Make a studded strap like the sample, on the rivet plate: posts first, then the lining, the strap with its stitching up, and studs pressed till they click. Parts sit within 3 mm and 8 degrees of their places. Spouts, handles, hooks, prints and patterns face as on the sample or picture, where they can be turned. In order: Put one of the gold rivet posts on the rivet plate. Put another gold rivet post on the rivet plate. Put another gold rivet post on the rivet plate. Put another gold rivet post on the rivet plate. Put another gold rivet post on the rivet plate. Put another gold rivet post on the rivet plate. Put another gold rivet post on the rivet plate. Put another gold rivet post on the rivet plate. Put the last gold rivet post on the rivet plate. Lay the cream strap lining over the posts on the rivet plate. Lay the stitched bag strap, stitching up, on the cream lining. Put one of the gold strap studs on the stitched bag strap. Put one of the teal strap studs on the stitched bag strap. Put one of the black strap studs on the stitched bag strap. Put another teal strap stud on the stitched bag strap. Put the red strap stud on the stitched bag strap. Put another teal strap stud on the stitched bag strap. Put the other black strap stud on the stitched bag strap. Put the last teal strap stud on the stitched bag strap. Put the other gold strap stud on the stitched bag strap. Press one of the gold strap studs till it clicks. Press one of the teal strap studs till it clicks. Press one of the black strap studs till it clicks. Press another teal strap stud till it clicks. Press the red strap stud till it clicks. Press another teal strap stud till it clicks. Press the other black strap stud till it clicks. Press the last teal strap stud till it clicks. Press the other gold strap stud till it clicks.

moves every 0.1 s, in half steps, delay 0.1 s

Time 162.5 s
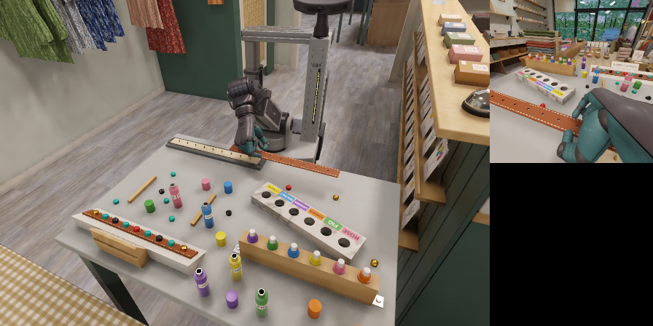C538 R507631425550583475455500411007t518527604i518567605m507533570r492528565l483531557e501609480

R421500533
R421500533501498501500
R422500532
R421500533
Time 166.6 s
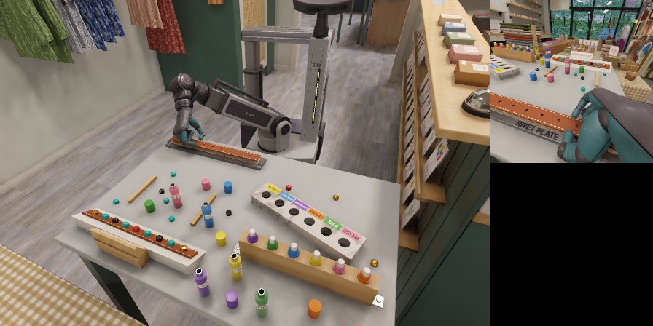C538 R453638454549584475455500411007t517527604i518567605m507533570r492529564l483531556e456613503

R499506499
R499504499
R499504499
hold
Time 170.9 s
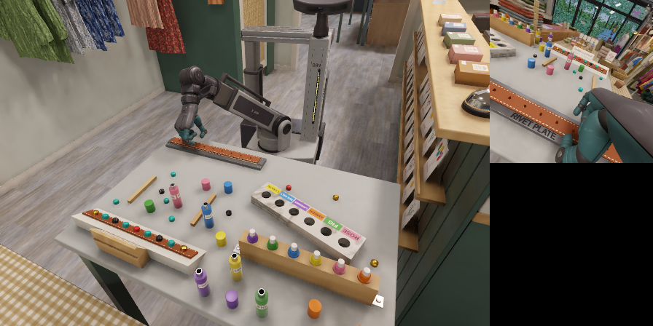C538 R453636454525596488455500411019t517521605i517574605m506536587r491531578l482532570e465605498

hold
R499496499
R499486499e500484503
R499474499e500474500
R500464497e500464500
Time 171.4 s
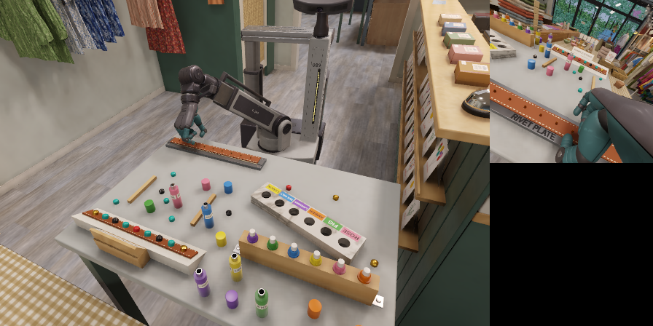C538 R453634454525596488455500411019t517521605i517574605m506536587r491531578l482532570e465604498

R500454497e497456500
R499454499e500454500
R499464499e499462501
R499464499e500462500
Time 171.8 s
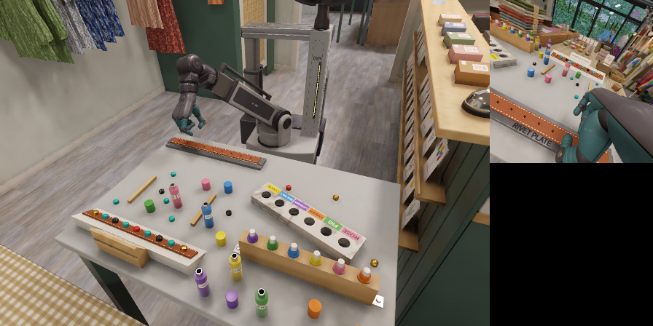C538 R453625454525596488455500411019t517521605i517574605m506536587r491531578l482532570e464595498

R499456499e500456500
R499460499e500458503
R500466497e500464500
R500460497e500458500
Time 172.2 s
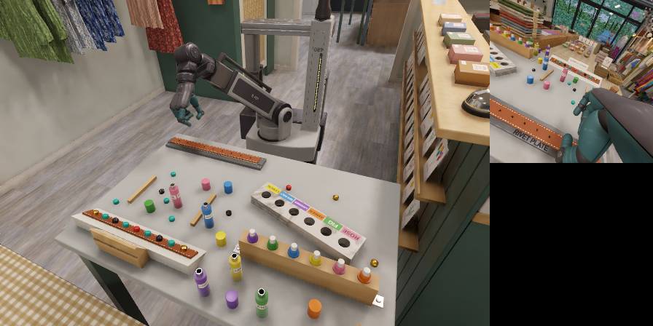C538 R453616454525596488455500411019t517521605i517574605m506536587r491531578l482532570e464586498

R499456499e500456500
R499460499e500460500
R499468499e499466501
R500466497e500464500
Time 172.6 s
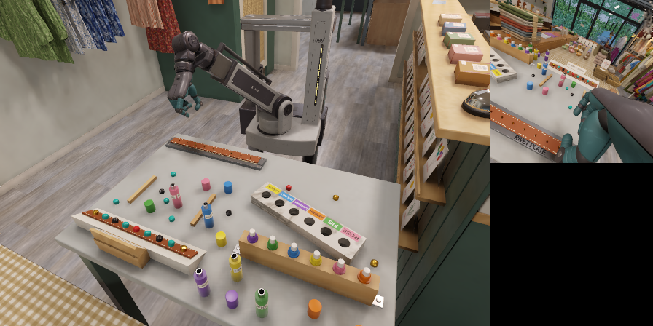C538 R453607454525596488455500411019t517521605i517574605m506536587r491531578l482532570e464577498

R500458497e500456500
R499454499e500454500
R499458499e499458501
R499462499e500462500
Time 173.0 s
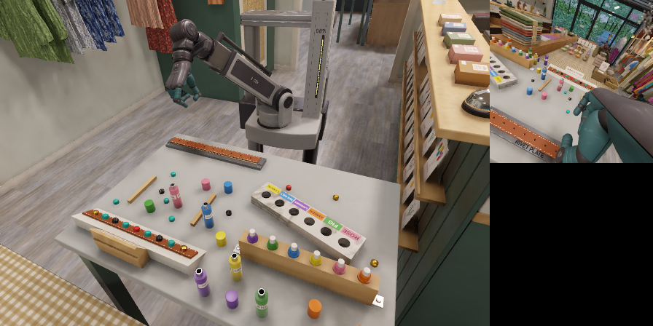C538 R453598454525596488455500411019t517521605i517574605m506536587r491531578l482532570e465568498

R500468497e499466501
R499478499e501474501
R499488499
hold
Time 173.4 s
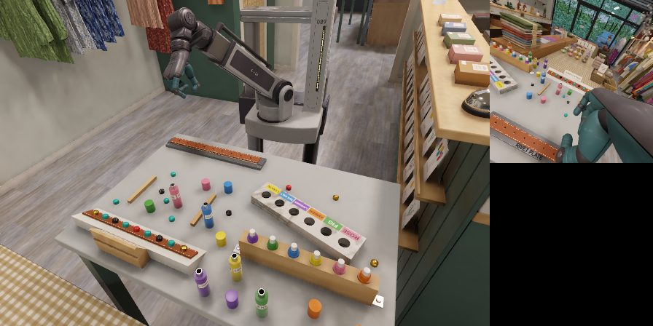C538 R453591454525596488455500411019t517521605i517574605m506536587r491531578l482532570e465561498

hold
hold
hold
R501500496
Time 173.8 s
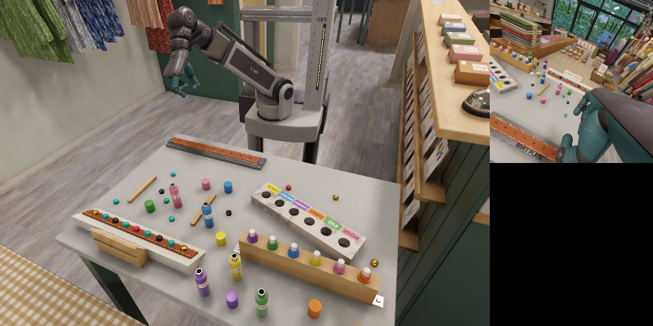C538 R453591454525596488455500411019t517521605i517574605m506536587r491531578l482532570e465561498

R511504485t500504499i500496500
R524508471500498503500t500505499i500495500
R539514457502496504500
R550518448503496506500t501503500i501495500
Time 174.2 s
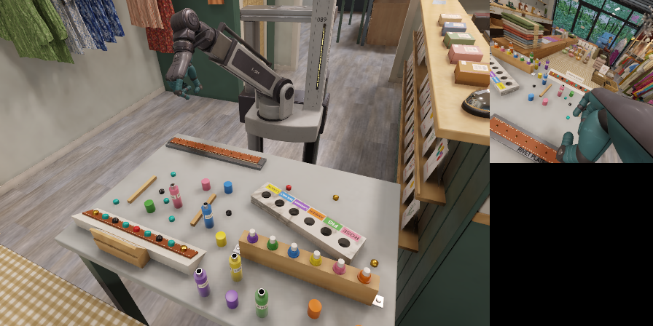C538 R456592450523597489456500410014t517525604i517570605m506536587r491531578l482532570e467561496

R558522436502496507500
R566526428502496507500t500502500
R571526424502496507500t499500500
R571524424500494508500t500501499i500497499m500499499r500500498l501500500
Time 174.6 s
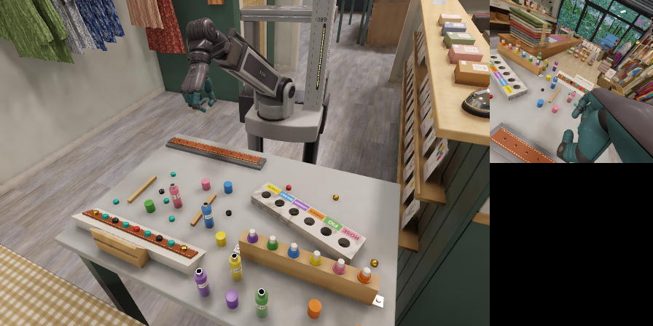C538 R470597436519598491459500409009t517528604i518567605m506536587r491531578l482532570e478565484

R571526424502494510500t500499500i499500500m500500501r500500499l500501501
R571526424503496508500t501500500i500499500m500500501
R571526424502496507500t500501500i500501500m500500501
R573528423500494508500
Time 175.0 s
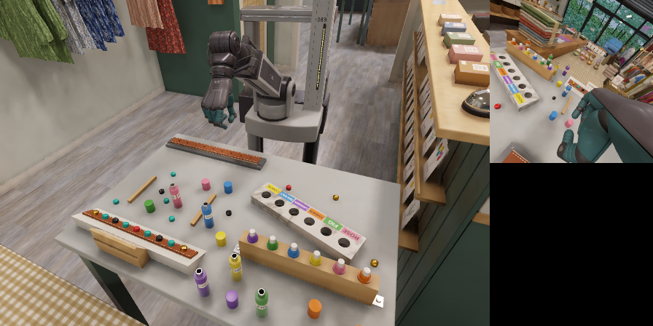C538 R485603419512599495462500407008t518527604i518566605m506536587r491531578l482532570e493568470

R571528424500494508500
R570526423502494507500
R570526423502494507500
R571526424502496507500
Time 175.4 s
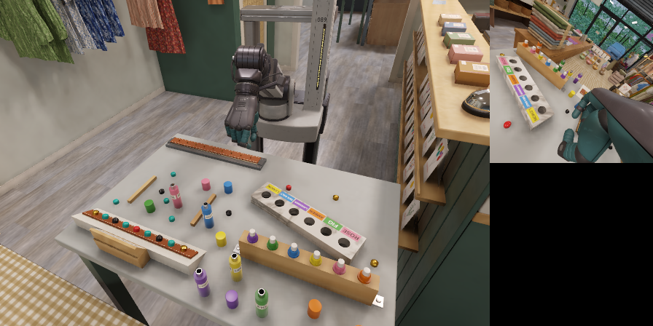C538 R501609403506600497467499406007t517529604i518566605m506536587r491532578l481532570e507572455

R571528424502496507500
R571528422500494508500
R570526423500494508500
R571526424502494507500
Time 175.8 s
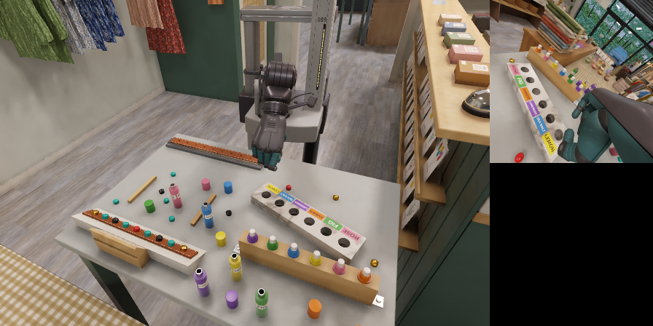C538 R517615386499600499470499405007t517529604i518566605m506536587r491532578l481532570e521576439

R571526424503494508500
R569526425502494507500
R570526426502496507500
R570526426500496508500
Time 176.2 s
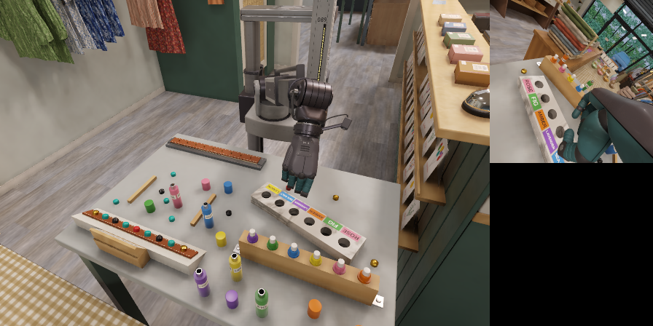C538 R532621370493600501474499403007t517529604i518566605m506536587r491532578l481532570e536580422

R570526426500494508500
R570528423502494507500
R569526425502494507500
R569526427502494507500
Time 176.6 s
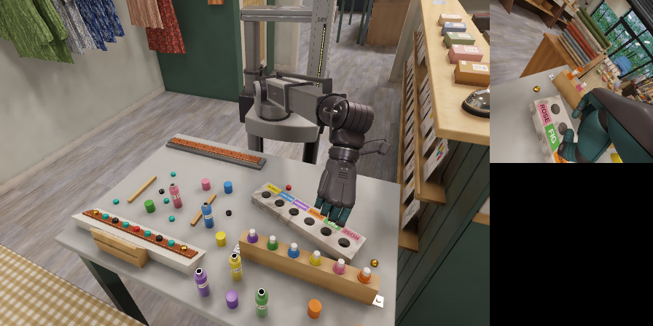C538 R548627353486599503478500402007t517529604i518566605m506536587r491532578l481532570e552584406

R563524433502496507500
R558524439502496507500
R547522451500496506500
R534524463
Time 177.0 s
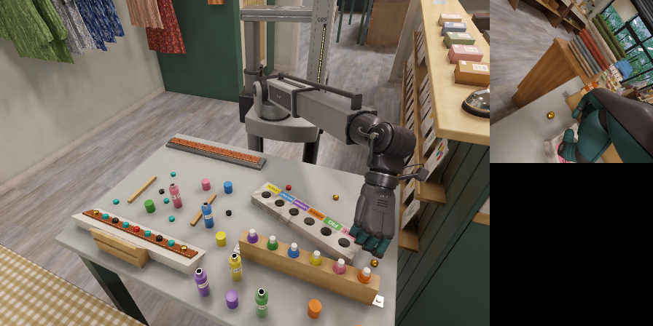C538 R562632339480598504481501402007t517529604i518566605m506536587r491532578l481532570e566588390

R516522482
R504518496
R497510500
hold
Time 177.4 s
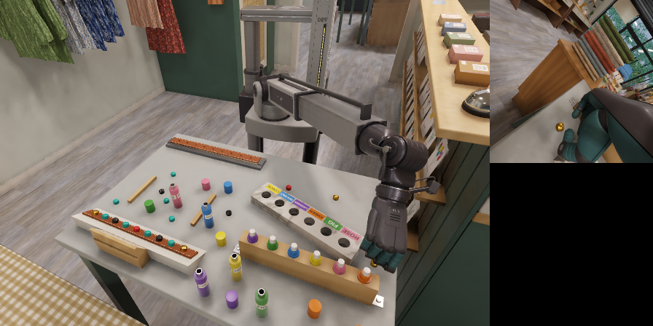C538 R565637335480598504482500402007t517529604i518566605m506536587r491532578l481532570e571593385

hold
hold
hold
hold
hold
R497498500
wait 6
R500512500
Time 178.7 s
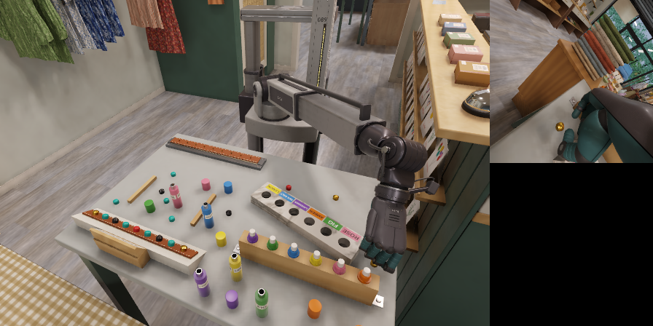C538 R565637335480598504482500402007t517529604i518566605m506536587r491532578l481532570e571593385

R501524501500498500500
R500528500
R499528501500500500500
R497524500
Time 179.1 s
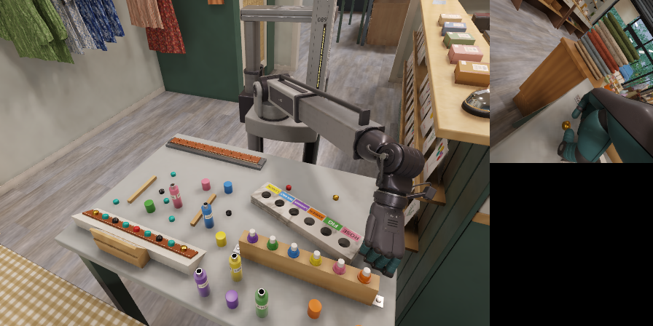C538 R565642335480598504483500401007t517529604i518566605m506536587r491532578l481532570e571597386

R497516500
R499506499
R500504500
hold
Ri500501501
hold
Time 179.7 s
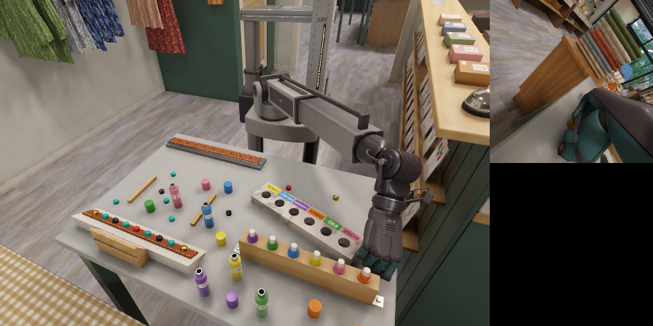C538 R565645335480598503482500402007t517529604i518566604m506536587r491532578l481532570e571600386

Ri499501502
Rt500501500i500499501
Rt500505500i500496500
hold
Ri500496500
Rt500502500i500496500
Ri500496500
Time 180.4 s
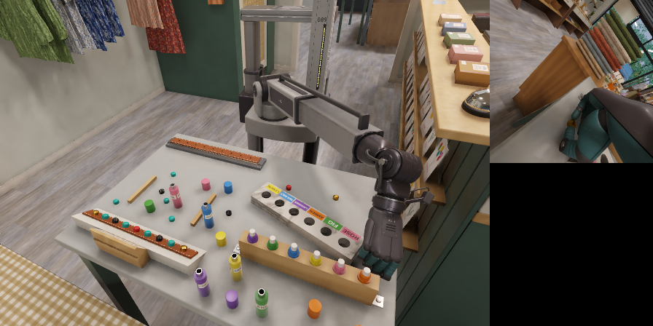C538 R566645335480598503482500402001t517533604i518563604m506536587r491532578l481532570e571600386

Ri500499500
Rt500500499i500499500m500500498r500499499l501500499
Rm500499496r500499496l501499496
Rt500502499i500497499m500498496l502499496
Rm500498496r500499496l501499496
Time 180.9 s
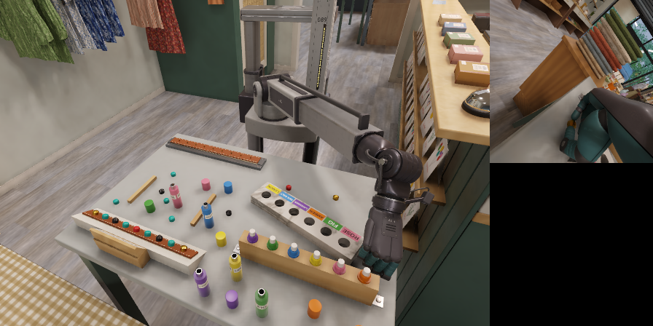C538 R566645335480598503482500402000t517533603i518562604m506536585r491531577l482532569e571600386

Rm500498496r500499496l501500496
R497502500m500499496r500499496l501500497
R497498500m500499497r500499496
R497482500m500500497r500500496
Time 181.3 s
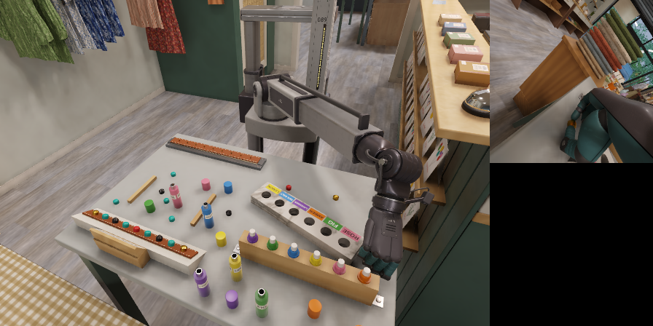C538 R566645335480598503482500402000t517534603i519561603m506533580r491530572l483531564e571600386

R496462502
R489444512r500500498
R480436525
R463438547500504500500
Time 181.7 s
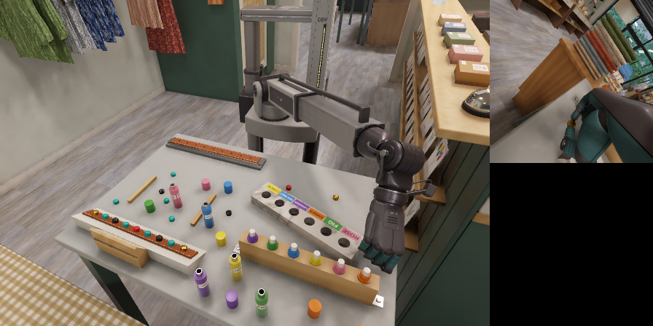C538 R565638336480598504482500402000t517535604i519561604m506533578r492530570l483531562e570594387

R448448569501506501500
R440456581501506501500
R437458584500506500500
R435460584500506500500
